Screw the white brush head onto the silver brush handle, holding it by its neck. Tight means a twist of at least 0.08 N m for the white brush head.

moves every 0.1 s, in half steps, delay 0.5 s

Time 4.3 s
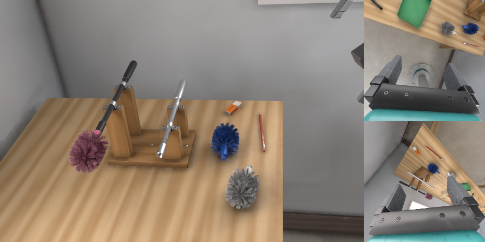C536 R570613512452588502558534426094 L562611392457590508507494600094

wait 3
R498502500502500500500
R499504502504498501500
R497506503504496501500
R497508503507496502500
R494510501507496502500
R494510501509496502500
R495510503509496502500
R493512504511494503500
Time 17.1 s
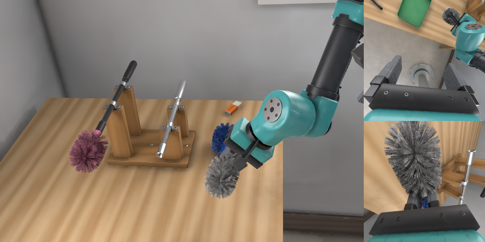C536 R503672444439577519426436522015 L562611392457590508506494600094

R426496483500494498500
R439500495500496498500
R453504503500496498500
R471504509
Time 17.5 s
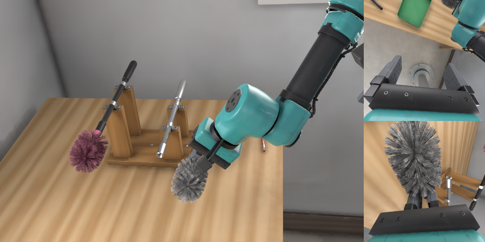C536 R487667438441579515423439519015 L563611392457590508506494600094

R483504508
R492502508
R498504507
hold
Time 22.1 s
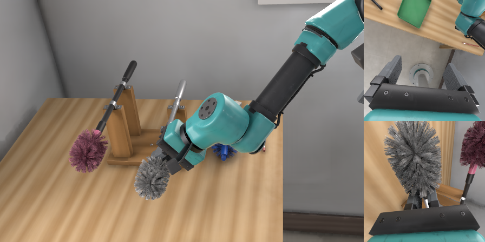C536 R468668443423563514438422511015 L562611392457590508507494600094

R497496505506500532500
R497496505504500524500
R499496502502500516500
hold
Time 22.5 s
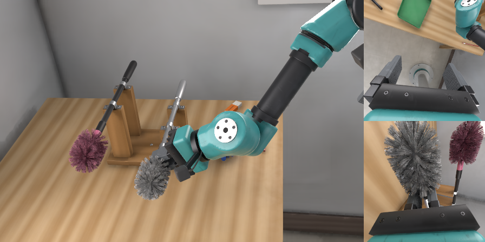C536 R468667443409539517462408507015 L562611392457590508507494600094

hold
R498498500
R499500496 L500500500
hold
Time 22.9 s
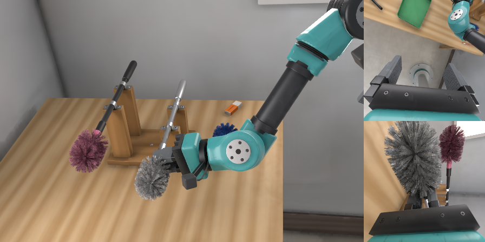C536 R468667443404521517479402503015 L562611392457590508507494600094

hold
L500500500
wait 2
R500500498
R500500500500500500510
R500500500
hold
L500500500
R500500500500502500500
R503500503500510500500
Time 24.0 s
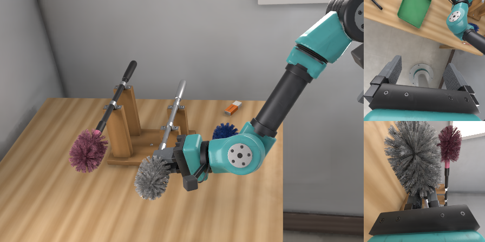C536 R468667443403518518483402503015 L562611392457590508506494600094

R505500505502518500500
R508498508506530500500
R511496510508540500500
R513498509508544498500
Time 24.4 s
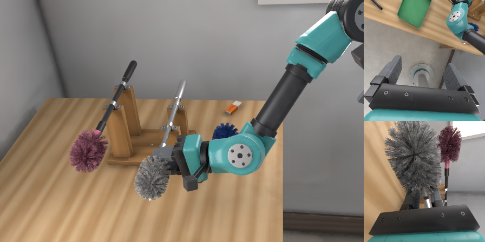C536 R468667443403518518483402503025 L562611392457590508507494600094

R514500507507542494500
R512500505503534481500
R510496506500524465500
R505496503495514448500
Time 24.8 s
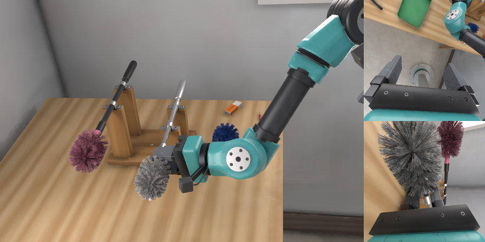C536 R469666445408517534483401503025 L562611392457590508507494600094

R500498500490504436500
R500496498488500437500
R500498498488500443500
R499500496491500457500
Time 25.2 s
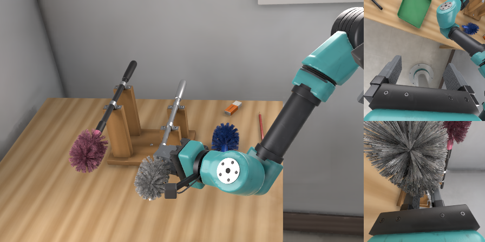C536 R471666446421521557477403504025 L562611392457590508506494600094

R500500498495500472500
hold
R500500498499500496475
hold
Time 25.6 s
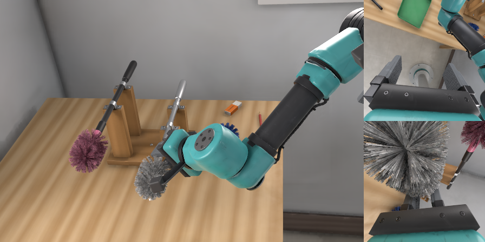C536 R471665447441555559439422511025 L562611392457590508506494600094

hold
hold
hold
hold
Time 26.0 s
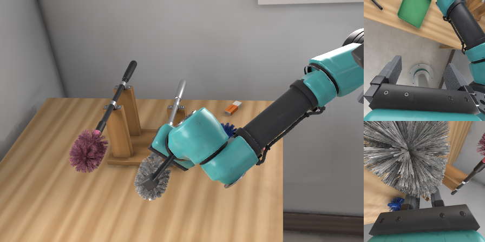C536 R471666447455569556423438514025 L562611392457590508507494600094

R500500500502500510500
R500500500505500521500
R500500500507502537500
R500502502508502549500
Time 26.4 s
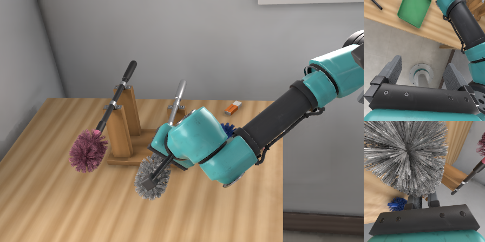C536 R471665447455570556423438514015 L562611392457590508507494600094

R500502502508500558500
R500502502510500564500
R500502502510500555500
R500502500507500544510
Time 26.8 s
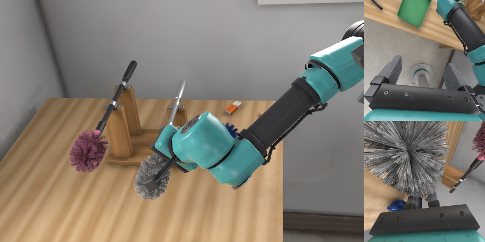C536 R471666447447562558430429512015 L562611392457590508507494600094

R500502500503500522500
R500502502
R500498502497500488500
R500498502493500473500
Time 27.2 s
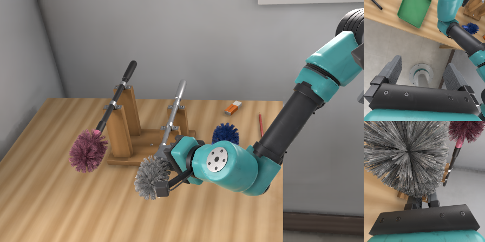C536 R472666446426528561468405505015 L562611392457590508507494600094

R500496502491502455500
R500496502489502441500
R500496498488500437500
R498498499489500439500
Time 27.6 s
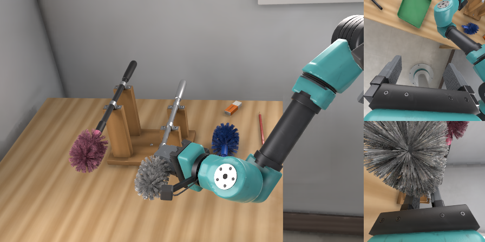C536 R472666446423519562479402504025 L562611392457590508507494600094

R499498494490500451500
R499500496493500465476
R500500498497500480500
hold
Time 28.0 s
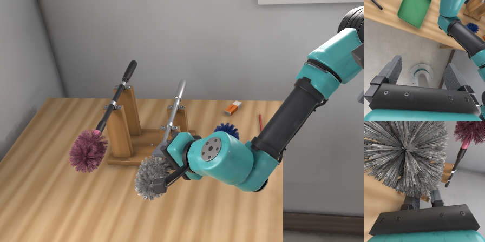C536 R471665447438551560443419511025 L562611392457590508507494600094

R502498500501500506500
R502498500504500516500
R502500500506500532500
R502500501508502548500
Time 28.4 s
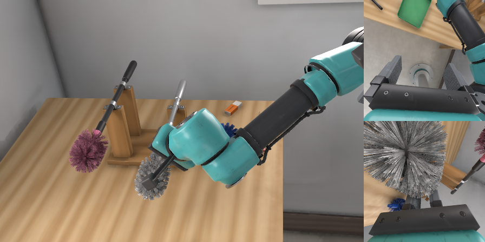C536 R471666447454569556423437514016 L562611392457590508506494600094

R502500501510502555500
R502502501511500561500
R502502501509500560500
R502502501506500550500
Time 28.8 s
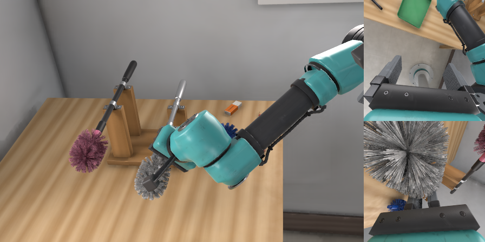C536 R471666447447562558431429512015 L562611392457590508507494600094

R502502501506500532500
R502500500502500516500
hold
hold
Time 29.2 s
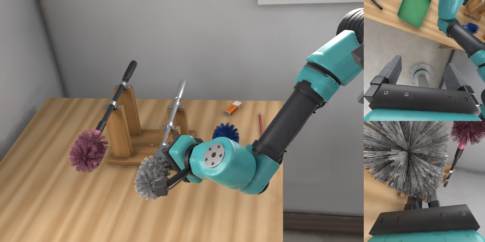C536 R471666446426528561468405505015 L562611392457590508507494600094

R502500500500500500510
R502500500499500496500
R502498500496500484500
R500498502495500470500
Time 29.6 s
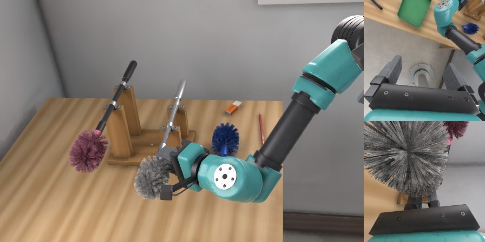C536 R472666446423515562483402503015 L562611392457590508507494600094

R500498502492500452500
R500496502489502439500
R498494499488500437500
R498498499487500441500
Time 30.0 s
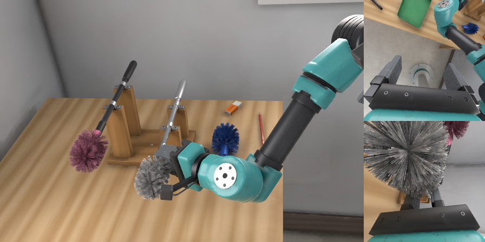C536 R472666446424520562478403504025 L562611392457590508507494600094

R499500496491500455500
R499500496494500468476
R500502498498500484500
hold
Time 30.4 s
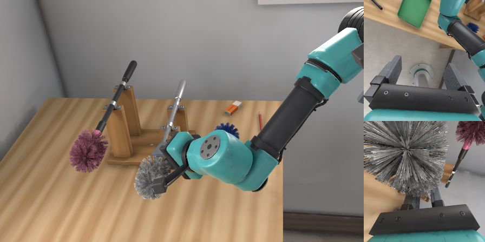C536 R472665447437549560445417510025 L562611392457590508506494600094

R500500500502500508500
R500500500504500517500
R500500502506502533500
R500502502508502549500
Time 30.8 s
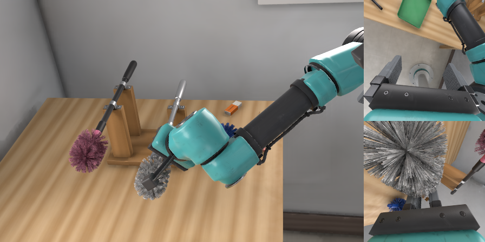C536 R471665446454569556423438514016 L562611392457590508506494600094

R500502502510500557500
R500502502512500563500
R502502501510500557500
R502502501507500546510
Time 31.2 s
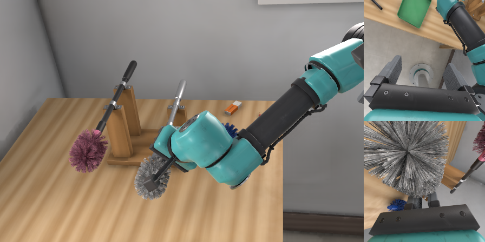C536 R471666446448563558429431513015 L562611392457590508507494600094

R502502500504500526500
R500502500
R500500502498500492500
R500498502494500477500
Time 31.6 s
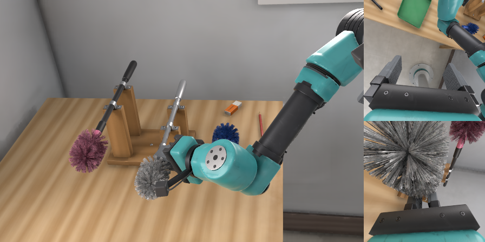C536 R472666446427530562467406506015 L562611392457590508507494600094

R500496502492500459500
R499496502490500443500
R500496500488500437500
R500498498489500439500
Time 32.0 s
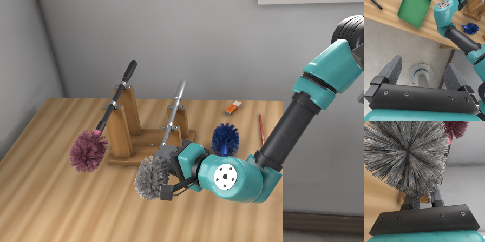C536 R472666446423516562481402503025 L562611392457590508507494600094

R499498496489500449500
R499500496493500463500
R500500498497500478475
hold
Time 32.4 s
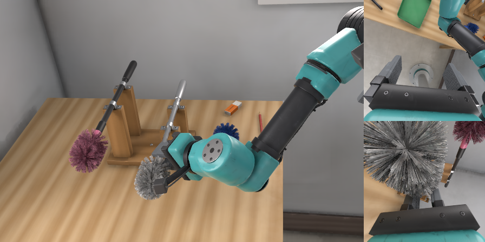C536 R472666447437550560444417510025 L562611392457590508506494600094

R500500500500500502500
R500500500503500514500
R500502500507502527500
R500502502508502541500
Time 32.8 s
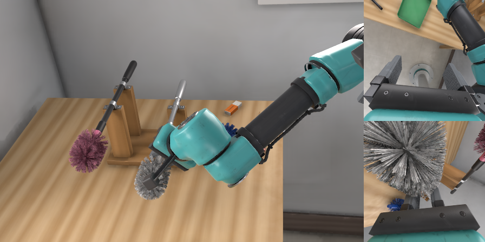C536 R471665447454569556423437514021 L562611392457590508507494600094

R500502502509500553500
R500504502510500564500
R500504502509500562500
R500502500506500550500
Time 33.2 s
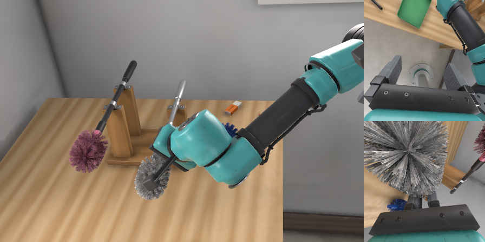C536 R471665447450565557428432513014 L562611392457590508507494600094

R500502500504500534510
R500502500502500516500
R500500500498500500500
R500498502496500483500
